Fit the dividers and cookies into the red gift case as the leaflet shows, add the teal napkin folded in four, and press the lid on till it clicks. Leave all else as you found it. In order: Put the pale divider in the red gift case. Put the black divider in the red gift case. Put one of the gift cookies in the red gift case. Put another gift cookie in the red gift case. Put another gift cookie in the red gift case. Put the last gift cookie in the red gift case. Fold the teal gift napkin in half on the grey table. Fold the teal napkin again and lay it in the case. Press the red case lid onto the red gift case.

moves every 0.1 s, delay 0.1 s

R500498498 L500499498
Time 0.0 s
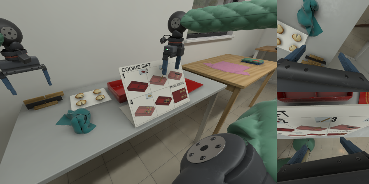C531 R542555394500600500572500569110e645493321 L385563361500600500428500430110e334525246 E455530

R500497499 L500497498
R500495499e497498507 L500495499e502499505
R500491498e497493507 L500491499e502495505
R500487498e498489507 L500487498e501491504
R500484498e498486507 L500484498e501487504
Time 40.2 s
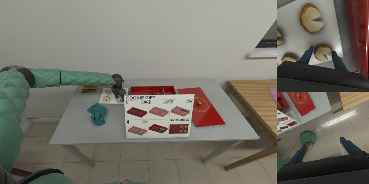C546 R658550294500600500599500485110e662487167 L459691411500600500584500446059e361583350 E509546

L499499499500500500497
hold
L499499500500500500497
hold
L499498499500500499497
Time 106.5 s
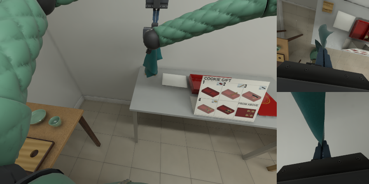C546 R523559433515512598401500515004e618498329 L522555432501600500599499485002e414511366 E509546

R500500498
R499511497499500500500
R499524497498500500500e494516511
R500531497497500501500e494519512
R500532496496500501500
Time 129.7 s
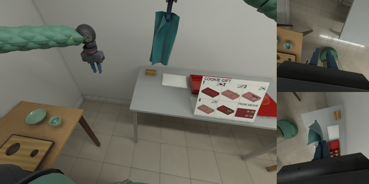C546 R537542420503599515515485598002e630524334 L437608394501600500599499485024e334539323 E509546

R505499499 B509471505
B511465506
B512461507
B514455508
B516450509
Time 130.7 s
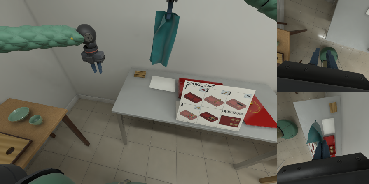C546 R537543420503599515516485598002e629524333 L437607394501600500599500485024e333538323 E509546

B521432512
B522430512
B522431512
B522430513
B522432512
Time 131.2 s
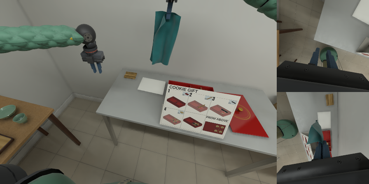C546 R536543420503599515516485598002e632524335 L437608394500600500599500485024e335539322 E509546

B522433512
B520437511
B520438511
B518443510
B517445510
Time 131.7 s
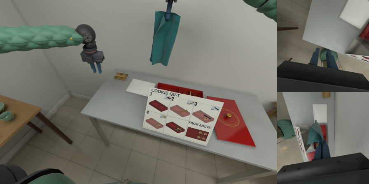C546 R536543420503599515516485598002e631524334 L436608394501600500599499485024e334539322 E509546

B515452509
B515456508
B513460507
B510467506
B508472505
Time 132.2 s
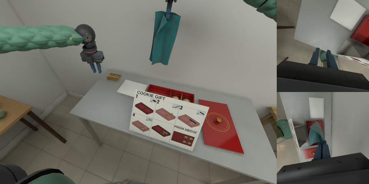C546 R536543420503599515516485598002e629524334 L436608394501600500599499485024e333539322 E509546

B507479504
B505486503
B502493501
hold
hold
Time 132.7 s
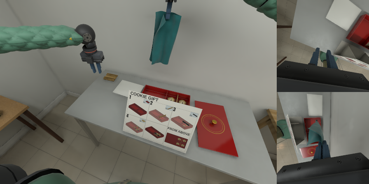C546 R536543420502599515516485598002e627524333 L436607393500600500599500485024e331539322 E509546

hold
hold
hold
R503499498
hold
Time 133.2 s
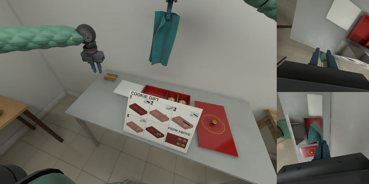C546 R537543420503599515516485598002e629524333 L437608394501600500599499485024e333539323 E509546

hold
hold
hold
hold
hold
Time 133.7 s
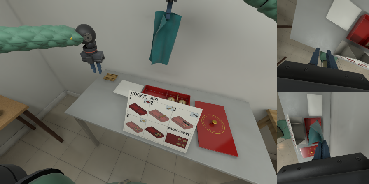C546 R536543420503599515516485598002e629524334 L437608394501600500599499485024e332539322 E509546

hold
hold
hold
hold
hold
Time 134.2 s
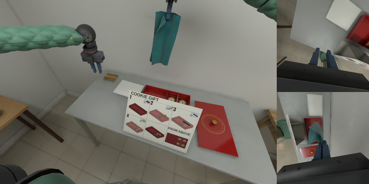C546 R536543420503599515516485598002e629524333 L437608394501600500599499485024e332539322 E509546

hold
hold
hold
hold
hold
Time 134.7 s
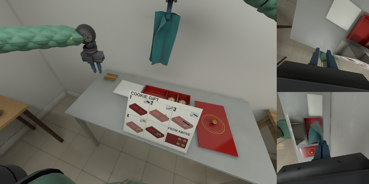C546 R536543420503599515516485598002e629524333 L437608394501600500599499485024e332539322 E509546

hold
hold
hold
hold
hold
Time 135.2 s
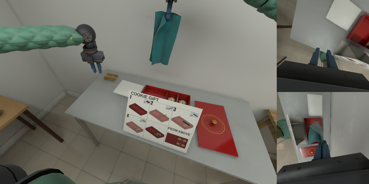C546 R536543420503599515516485598002e629524333 L437608394501600500599499485024e332539322 E509546

hold
hold
hold
hold
R497513496499511502500
R492528494499523504500
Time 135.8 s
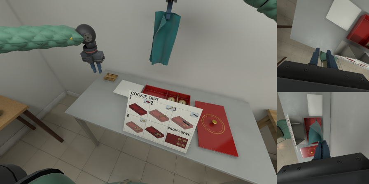C546 R536543420503599515516485598002e629524333 L437608394501600500599499485024e332539322 E509546

R490537494498529504500
R490537494498531504500e493518508
R489538493498531504500
R489536492498531504500
R489537492498531504500
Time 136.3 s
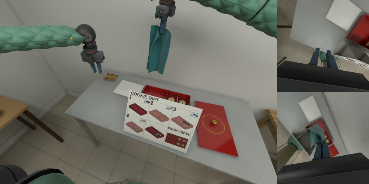C546 R530563417502599510567491574002e628534336 L437608394501600500599499485024e332539322 E509546

R490536493498531504500
R490538493498531503500
R490536493498530503500e490521508
R489537493498531502500e489520508
R489537493498531502500e488520508
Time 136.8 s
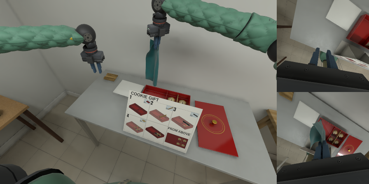C546 R525582414501600505595497532002e627543338 L437608394501600500599499485024e332539322 E509546

R488538493498531502500
R490535493498530502500
R491530494498527501500
R494525495499521501500
R496514496499512501500
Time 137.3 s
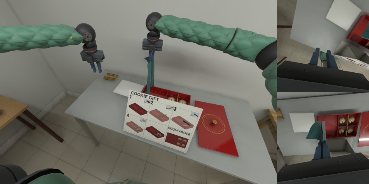C546 R518603412500600501596500472002e623554340 L437607394501600500599499485024e333538322 E509546

R500503497500504500500
hold
hold
hold
hold
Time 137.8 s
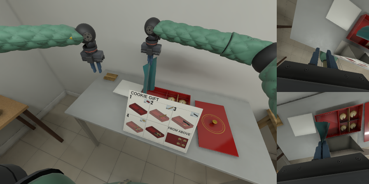C546 R517605411500600500594500466002e623555341 L437607393501600500599499485024e332538322 E509546

hold
R502498500500501500500
hold
hold
hold
